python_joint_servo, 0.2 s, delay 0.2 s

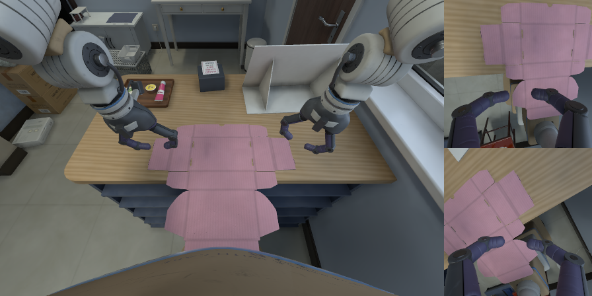R joints 127 30 -123 119 -57 17 -57, 367 -200 1031, 8 11 -99, -58 -80 -14, 34, tips 0 -29 132, 0 21 129. L joints 124 28 -111 124 -62 15 -83, 344 160 1048, 10 -14 -98, -1 -99 14, 33, tips 0 29 132, 0 -21 129. Torso joints 544. Base. Head 0 54. Camera 91 0 1403, 58 0 -82, 0 -100 0
right.servo_j([2.221, 0.517, -2.145, 2.077, -0.988, 0.290, -0.992])
right.gripper.move(0.034)
right.move_thumb(0.000, -0.029, 0.132)
right.move_index(0.000, 0.021, 0.129)
left.servo_j([2.166, 0.494, -1.934, 2.168, -1.083, 0.259, -1.452])
left.gripper.move(0.033)
left.move_thumb(0.000, 0.029, 0.132)
left.move_index(0.000, -0.021, 0.129)
torso.move(0.544)
base.move(0.000, 0.000, 0.000)
head.move(-0.001, 0.951)

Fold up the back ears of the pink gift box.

right.servo_j([2.176, 0.439, -2.187, 2.000, -0.901, 0.339, -1.498])
right.gripper.move(0.035)
right.move_thumb(0.000, -0.027, 0.130)
right.move_index(0.000, 0.025, 0.131)
left.servo_j([2.056, 0.518, -1.996, 2.186, -1.053, 0.114, -1.494])
left.gripper.move(0.036)
left.move_thumb(0.000, 0.027, 0.130)
left.move_index(0.000, -0.026, 0.130)
